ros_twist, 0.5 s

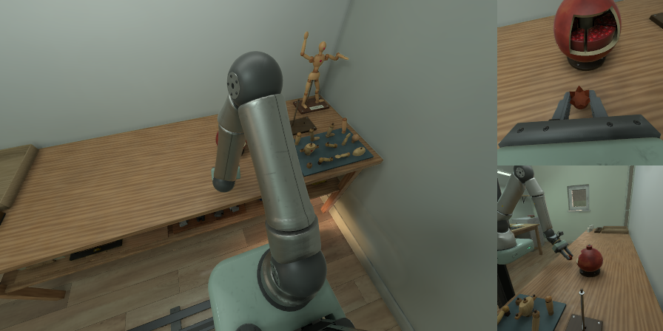R 510 51 55, 71 -18 -68, -24 -97 0, 34. Camera 3 126 735, 57 -20 -79, -33 -94 0

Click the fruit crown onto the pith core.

twist: {linear: {x: 0.087, y: -0.040, z: 0.213}, angular: {x: 0.00, y: 0.00, z: -0.28}}
gripper: {position: 0.000}
